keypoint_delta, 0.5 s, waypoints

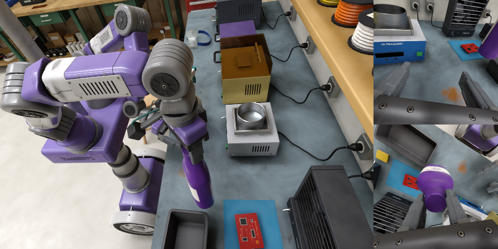R -57 410 272, 0 100 0, -56 0 83, 38. L -108 634 489, 83 38 -42, -45 0 -89, 94. Camera 1635, -12 75 65, 99 16 0

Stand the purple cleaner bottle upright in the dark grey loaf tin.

R443504373474501501524501501 L500500501499499499499499499
